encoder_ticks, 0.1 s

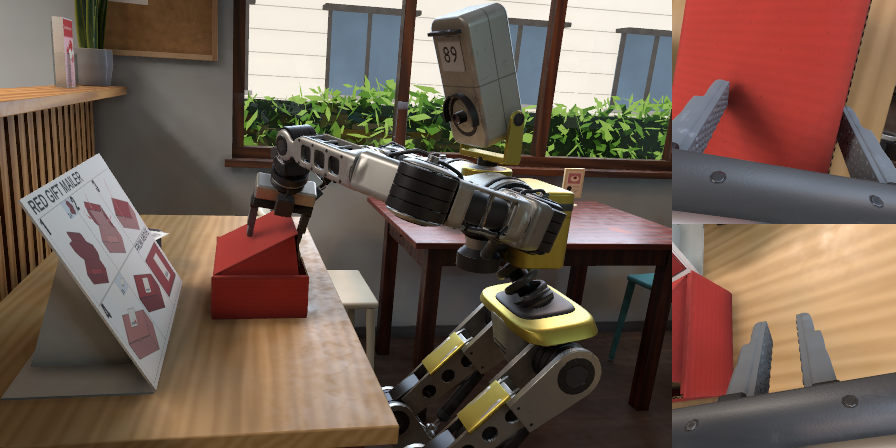R joints 86 85 -78 134 -116 52 66, 453 -257 107, 75 25 -61, 5 -94 -33, 21. L joints 107 31 -92 93 -70 70 -30, 479 24 126, 13 -42 -90, -99 0 -15, 84. Torso joints 227. Base. Camera 565 1104 424, -18 -95 -25, -98 17 5
3031,3010,1157,3577,727,2645,2798,21,3268,2399,998,3109,1248,2841,1707,84,227,0,0,2048

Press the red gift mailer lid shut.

2981,3091,1133,3507,808,2450,2714,21,3263,2415,986,3152,1211,2807,1728,83,227,0,0,2048
